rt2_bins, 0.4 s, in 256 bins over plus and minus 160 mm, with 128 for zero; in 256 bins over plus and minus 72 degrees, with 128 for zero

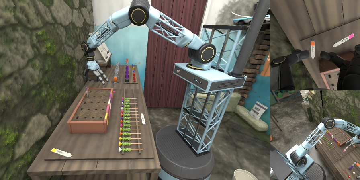R 785 -351 99, -2 1 -100, -78 63 2, 32, tips 0 -29 158, 30 124 157, 0 26 160, -30 124 157. Camera 812 753 553, -31 -84 -44, -94 33 4

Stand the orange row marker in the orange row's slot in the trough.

0 129 125 93 128 128 128 200 128 128 128 128 128 128 128 128 128 128 128 128
